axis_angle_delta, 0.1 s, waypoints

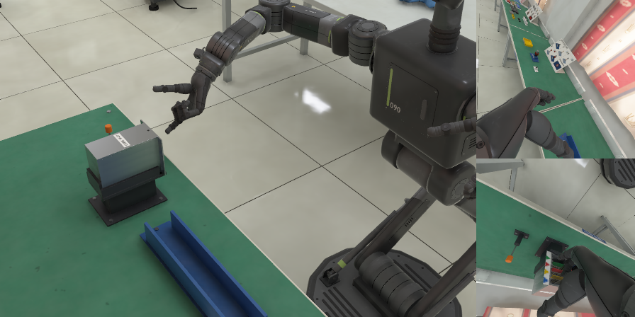R 573 -369 192, 100 1 -8, -8 28 -96, 71, tips 15 -12 123, 15 105 124, 6 44 78, -9 40 68, -21 38 62. L 353 326 413, 87 -31 -39, -21 -94 28, 96, tips 15 12 123, 21 -106 124, 4 -106 125, -13 -107 122, -28 -104 102. Base. Camera 1014 759 963, -40 -68 -61, -86 51 0

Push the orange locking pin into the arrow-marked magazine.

right position: 0.0 0.0 0.0; rotation: 0.61 -0.38 -0.69 0.7; gripper: 6.5; thumb: 0.0 0.5 0.1; index: 0.0 -0.7 0.1; middle: 0.0 0.0 -0.3; ring: 0.0 0.0 -0.1; little: 0.1 0.0 -0.2
left position: 0.0 0.0 0.0
base: 0.0 0.0 0.0
